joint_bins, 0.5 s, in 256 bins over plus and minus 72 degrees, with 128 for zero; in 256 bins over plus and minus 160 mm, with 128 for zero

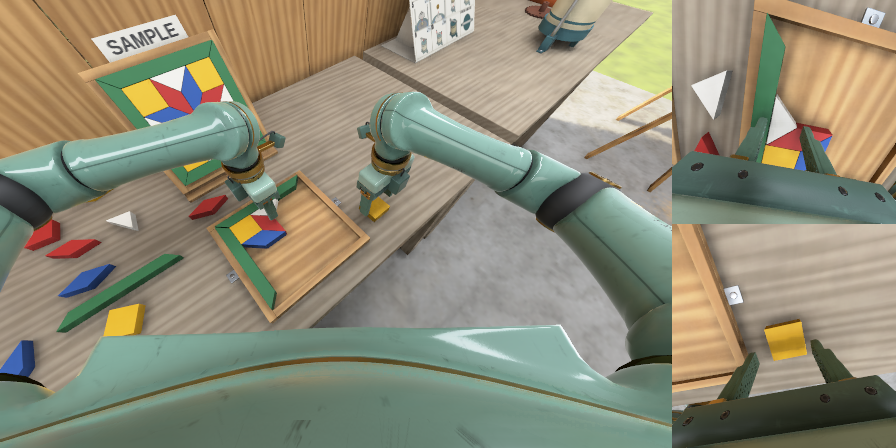R joints 66 28 -67 107 112 -130 76, 439 -104 51, 0 1 -100, 65 -76 -1, 72. L joints 76 40 -80 113 109 -113 58, 430 156 47, 0 0 -100, -77 -64 0, 47. Torso joints 317. Base. Camera 140 -1 484, 48 -1 -88, -2 -100 0

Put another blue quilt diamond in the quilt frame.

128 128 128 128 128 128 128 168 129 153 133 146 135 128 114 129 128 128 128 128
